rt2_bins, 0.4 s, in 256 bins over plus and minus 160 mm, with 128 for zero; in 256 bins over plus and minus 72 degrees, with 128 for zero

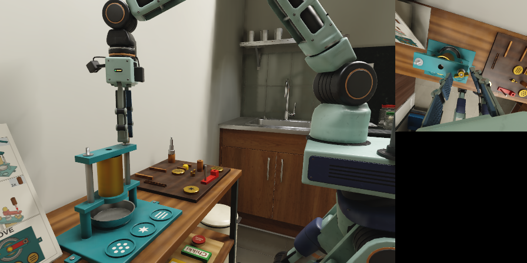R 524 265 232, 0 0 -100, 53 -85 0, 49. Base. Camera 78 727 339, 45 -88 -17, -89 -46 1

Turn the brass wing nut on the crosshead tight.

0 128 128 128 128 128 211 165 128 128 128
